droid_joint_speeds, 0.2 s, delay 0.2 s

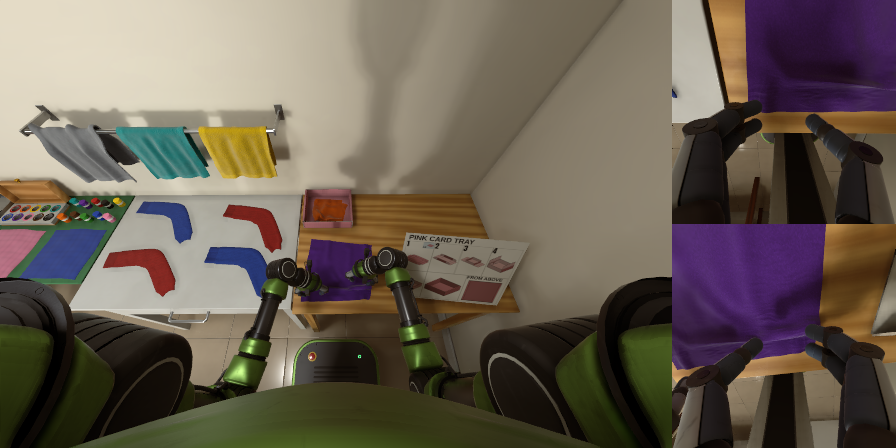R joints -8 -11 103 41 -82 100, 394 -99 75, 2 4 -100, -7 -100 -4, 47, tips 0 -32 146, 12 31 147, -12 31 146. L joints -11 -16 106 41 -84 96, 348 91 68, 0 -3 -100, -6 -100 3, 48, tips 0 33 146, 12 -32 147, -12 -32 147. Torso joints 738. Base. Head 0 57. Camera 101 0 950, 54 0 -84, 0 -100 0

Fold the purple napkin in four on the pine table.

[-0.05, 0.27, -0.21, -0.06, 0.04, 0.05, 0.61, 0.000, 0.000, 0.000, 0.000, 0.000, 0.000, 0.000, 0.010, 0.000, -0.16, 0.03, 0.02, -0.04, 0.02, 0.11, 0.60, 0.000, 0.005, 0.000, 0.000, 0.000, 0.000, 0.000, 0.000, 0.000, 0.000, 0.000, 0.000, 0.00, 0.00, 0.00]
